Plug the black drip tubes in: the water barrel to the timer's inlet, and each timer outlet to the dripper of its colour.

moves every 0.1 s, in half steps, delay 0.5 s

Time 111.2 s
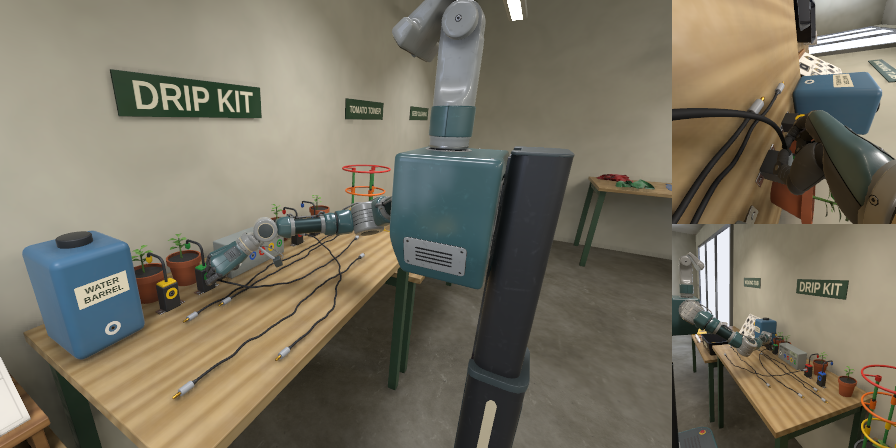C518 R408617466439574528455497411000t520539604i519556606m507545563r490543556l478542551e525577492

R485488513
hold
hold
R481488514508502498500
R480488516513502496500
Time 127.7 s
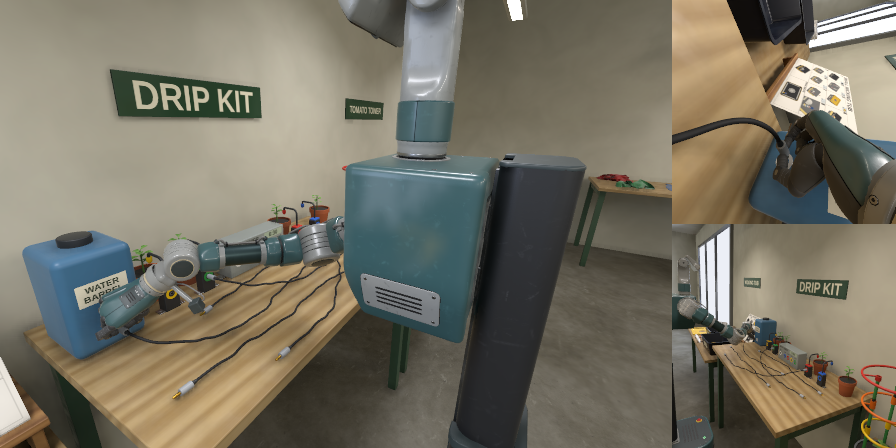C518 R377616403447578533447500415003t518534606i518558609m506545563r490543555l478542550e489578440

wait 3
R496500501504500507500
R492500502507502510500
R491502505507502509500
R490500503
R493500504
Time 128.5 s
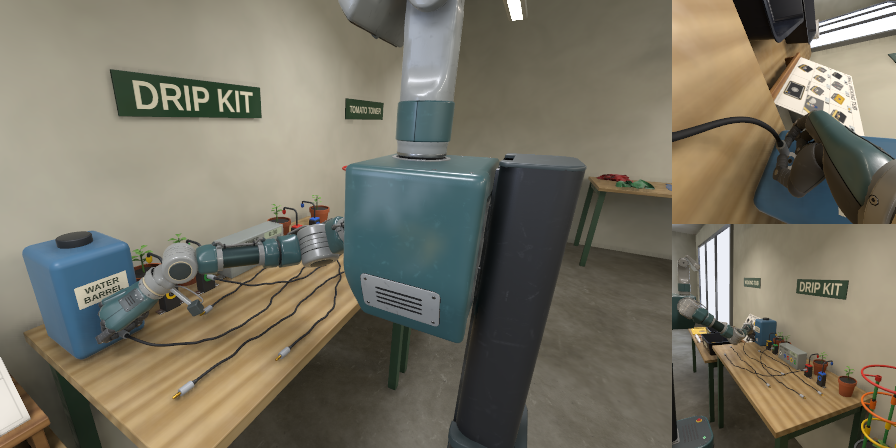C518 R377617403448579533447500415003t518534606i518558609m506545563r490543555l478542550e489578439

R492498502
R494498502
R496496501
R497496503501500504500t501513494i503487493r500500501l500500501
R497496503504500507500t501515492i503486491
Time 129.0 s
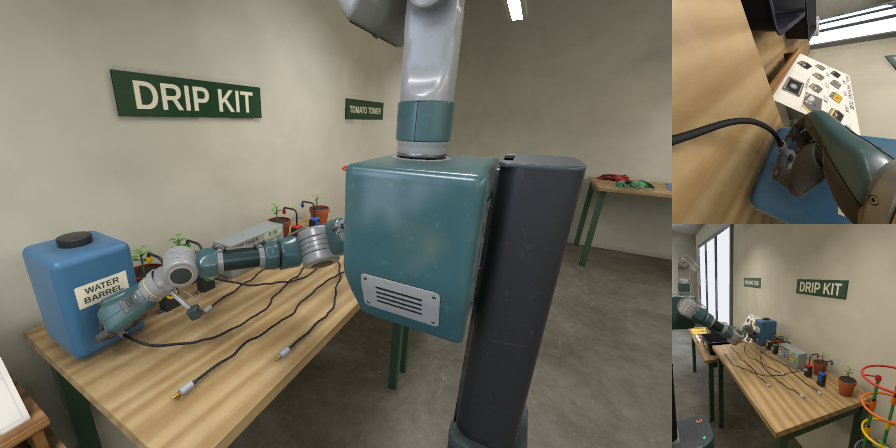C518 R374617404444575536446500416003t518534606i518558609m506545563r490543555l478542550e488579438

R497496503504500507500t502517491i504484490
R497496503504500505500t502518489i504482487
Rt503520488i505480486
Rt503521487
hold
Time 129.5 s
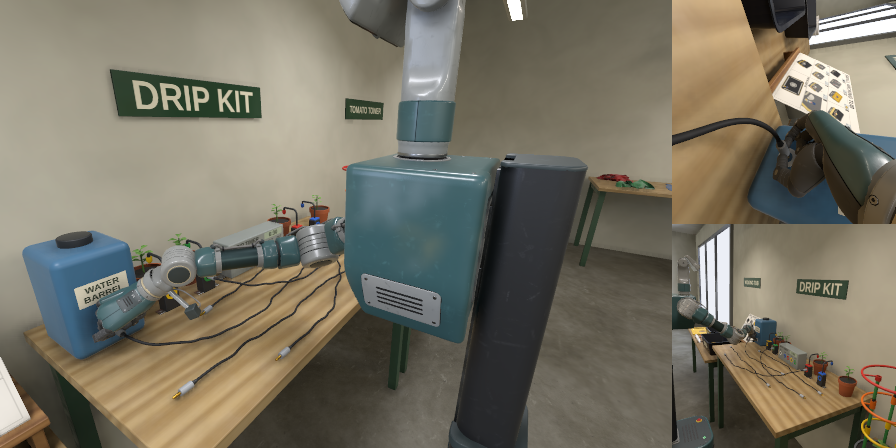C518 R373617405443573537446500416003t518534606i518558609m506545563r490543555l478542550e489579438

hold
R497494503504502507500t503525483i506476481
R493494504508502514500t503526482i506475480
R491494507511500516500
R492494508508500514500t504526482
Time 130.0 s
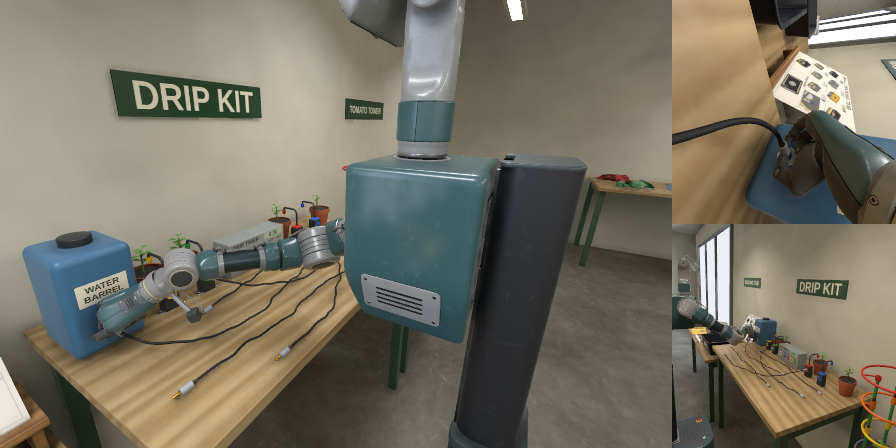C518 R373617405440571538447500415002t518534606i518558608m506545563r490543556l478542551e489580438

R492494508505500511500
hold
R497492505
hold
hold
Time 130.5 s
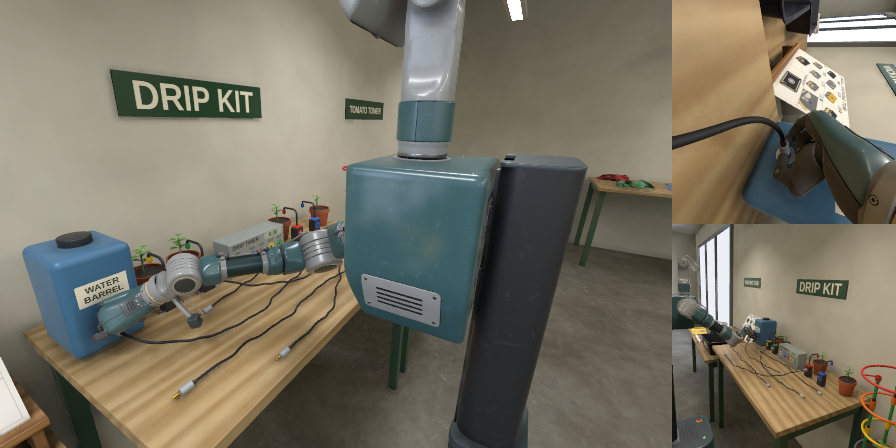C518 R372617406434562542446500416001t518535605i519558608m506545563r490543556l478542551e491582438

R496492507
hold
R494492508
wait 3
R499496504t501520487i504479486
R504498499501500498500t500507496i501492496
R514500492499496490500t500499500i500499500
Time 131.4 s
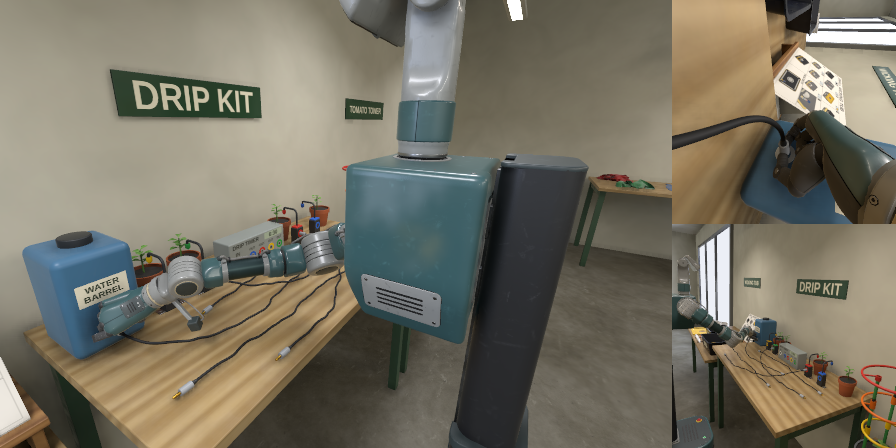C518 R371616407433561542447500415001t519535605i519558608m506545563r490543556l478542551e491583437

R524502483498492480500i500501500
R531502479497488474500t501498499
R531502477497488476500t501497500i500501499
R518498484498492484500t501497500i500502499
Rt500497500
Rt499500500i500502500m500499505r500498503l501498502
Rm500498507r500499503l500499503
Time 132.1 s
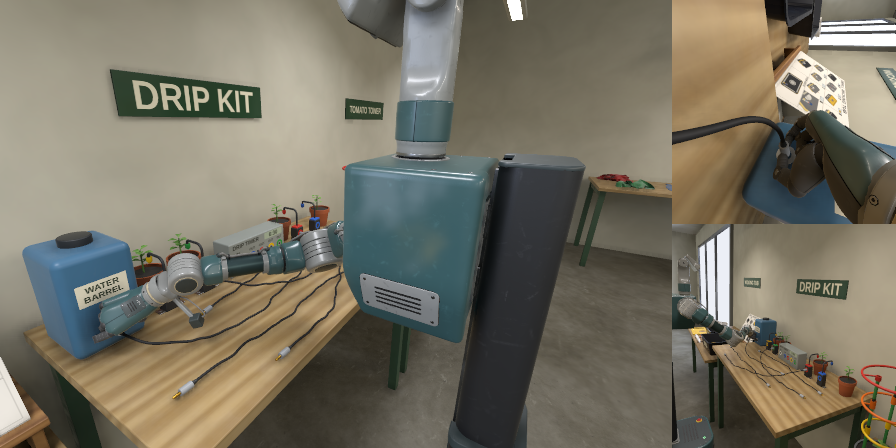C518 R374617405437567540450504414004t518533606i518560609m506545563r490543556l478542551e490580440

Rm500498507r500498506l501498506
Rm500500506r500499504l500499504
R501500498498500501500t500502501i500497500m500500505r500499506l501499505
R501498498487500506500t499505501i500495500
R502496499478500510500i500495500
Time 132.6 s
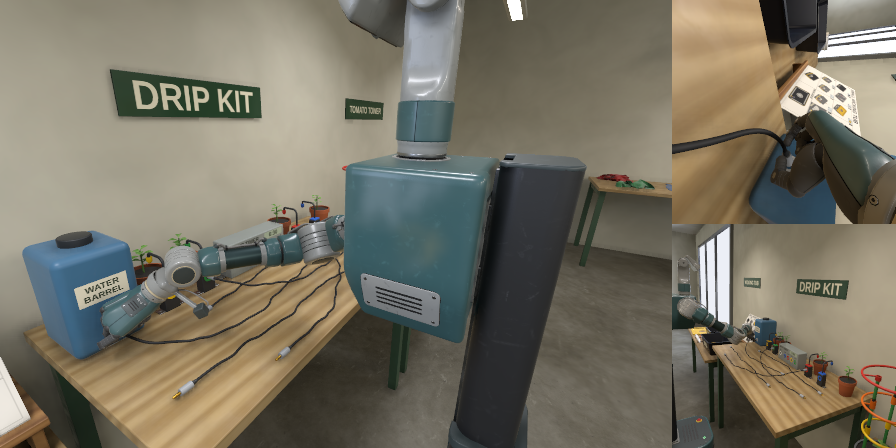C518 R377618402442573536455507411008t518530606i518562608m506544565r490542558l478541552e489578441

R500496500484500509500t500500499i500499499l500500501
R499496498493500506500t501503497i501497497m500500498r500500499l500500499
Rt501507495i502493495m500500497r500500497l500500497
Ri501494497m500500497l501500497
Rt500507497i500494498m500500497r500500497l501501497
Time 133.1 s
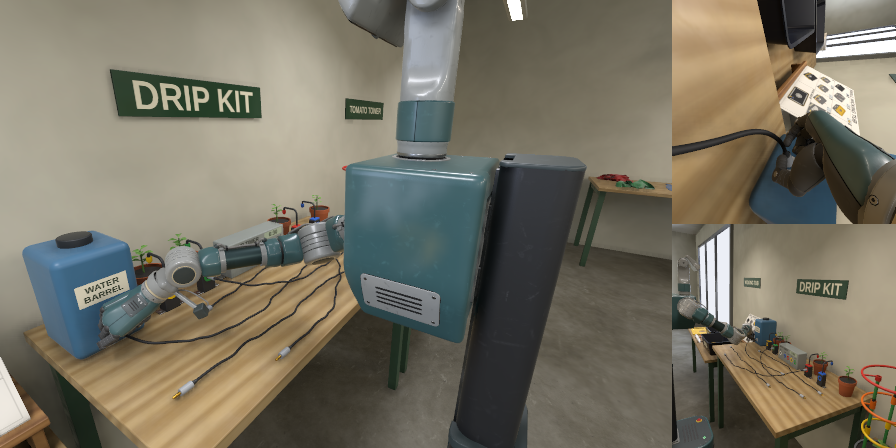C518 R377618402440574531455501411003t518533607i518559608m506543574r490541565l479539559e491579442

Rt500507497m500500497r500500497
Rt500507497i501495499m500500497l500500498
Rt500508496i501494498m500500497r500500497l500500498
Rt500509496m500500497l500500498
Ri501494497m500500497r499501497l500501498
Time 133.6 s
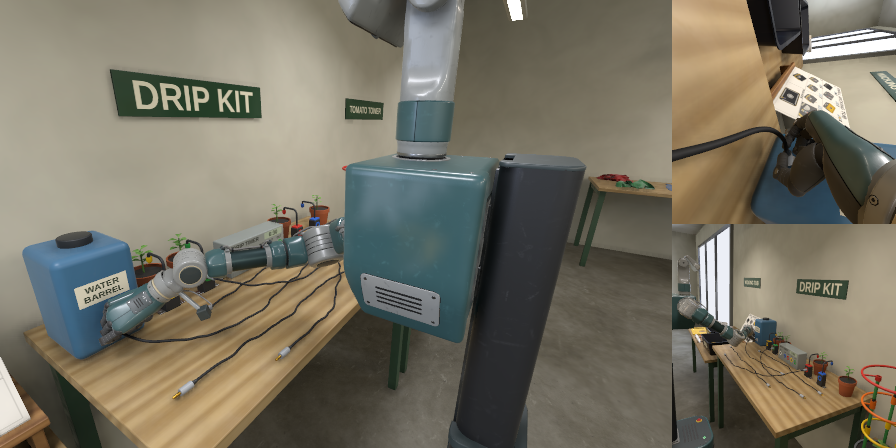C518 R377617402437573528455495411000t519535605i519556606m506543571r490541563l479539557e492580442

Rm500500497l500501498
R498498499498500501500t500507496i501495498m500501498
R496496501496500501500t500507497r500501498l500501499
R495496504495500504500t499506497m500501499
R491494505495500504500t499507497m500501499r500501499
R490494507502500499500r500501499
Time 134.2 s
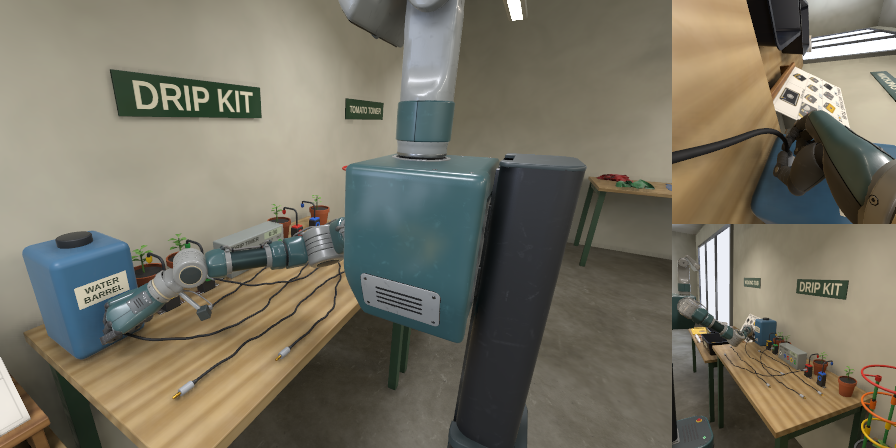C518 R377617402437573528455495411000t519537606i519554606m507543565r490541558l479541552e492580442

R488494508511500495500
Rt499508496
Rt499509496i501494498
Rt499510495i501493497
Rt499511495i501492497
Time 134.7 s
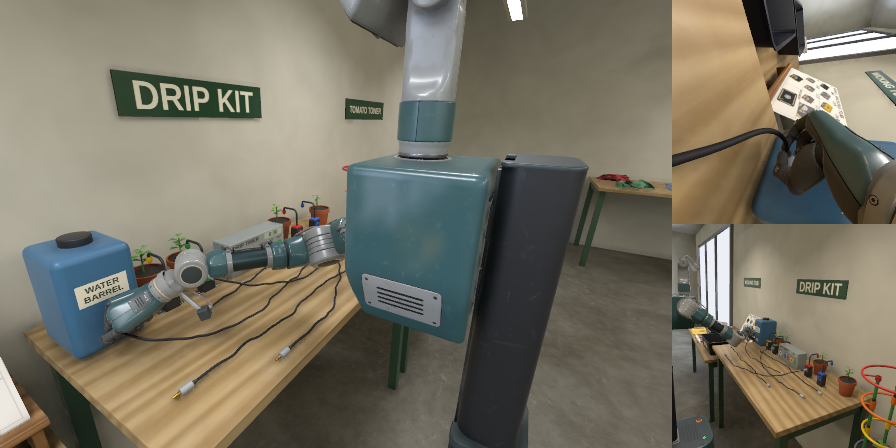C518 R377617402437573525455492411000t520537606i519554606m506545563r490542556l478542551e492580442

hold
R488494510493502506500
R485492513488502508500
R483492515499500502500
R480492518513500494500
R479490520506502498500
R477490521491502507500t499511495i501492497
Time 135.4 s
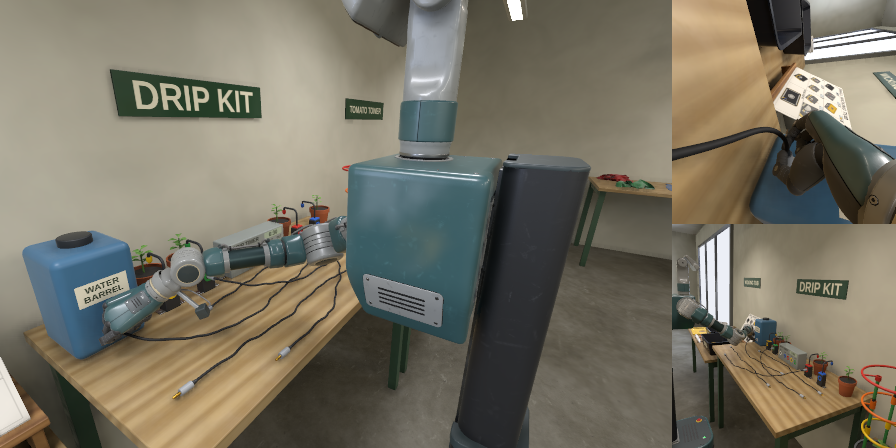C518 R377617402438573528455496411000t520538605i520553605m506545563r490543556l478542551e491579442

Rt498512494i501491497
hold
Ri501490496
Ri501491497
hold
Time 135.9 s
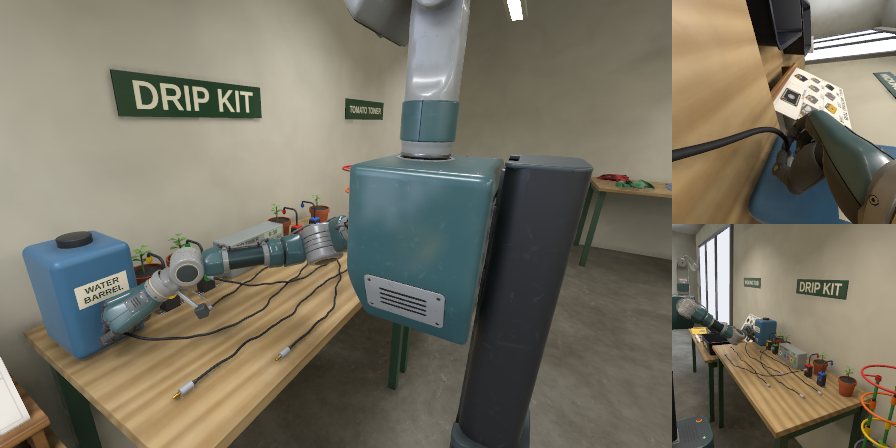C518 R376617402438574526455494411000t521538605i520553604m506545563r490543556l478542551e491579442

hold
Rt498509496i501492498
R489490513i501493498
Rt498508496
Rt498508496i501494498
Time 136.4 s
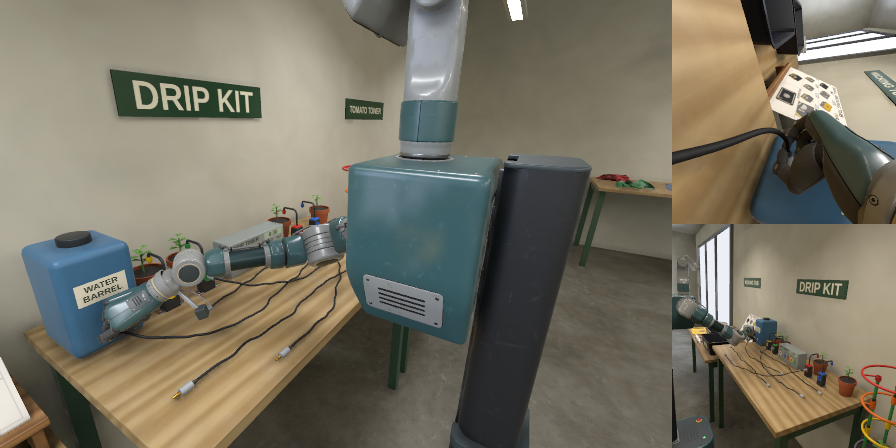C518 R375617403436573524455490411000t521539604i519553604m506545563r490543556l478542551e491579442

R501494502t498505497i501497499m500500502r500500501l500500501
R512496490t497498501i499504502m500500504r500499504
R517492485t496491502i498511502m500500508r500498508l501498505
R517480485503500497500t497490501i498512502m500500506r500499505l500498504
R514464492507500496500t498491500m500500504l500499503
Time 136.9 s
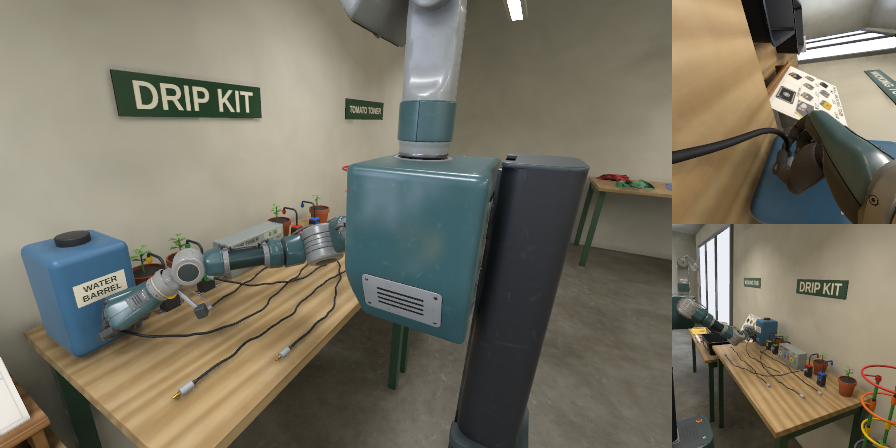C518 R374617404436573524455490411000t521539605i519553605m507545563r490543556l478542551e491579442

R514456498511500495500t500496499m500500502r500500502l500500502
R515458502511500495500t500499500m500499504
R513466501509500493500t500501500r500500502l500500502
R508478500r500500502
R505488496i500499500l500500502
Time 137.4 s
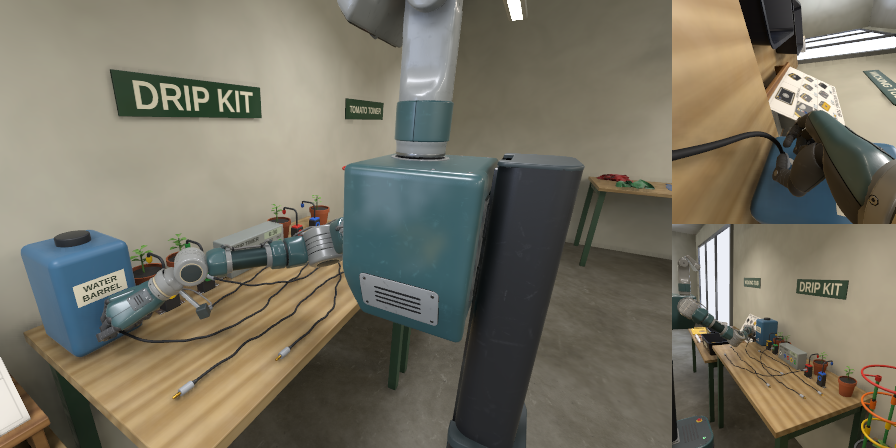C518 R377614402436573526455492411010t517530607i518564608m507545570r490541562l478540556e492579443

R503496497502500499500r500499501l501500501
R501498498
Rl501499501
hold
Rt500501500i500499500
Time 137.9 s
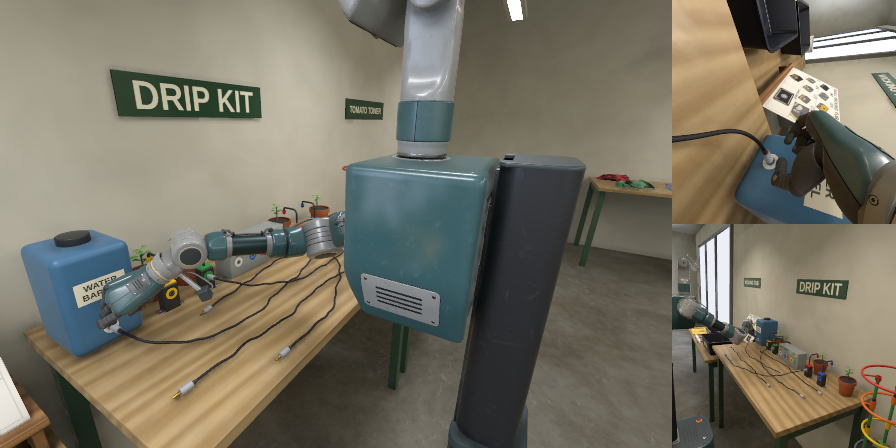C518 R380606403439573530455499411012t517528606i517566608m507544574r490541565l478540558e491576446

R496508499502500499500t500502499i500497499
R490520501506500498500t500501500i500499500
R484534500507500496500
R480542502509500495500
R484542502508500498500
R494534500
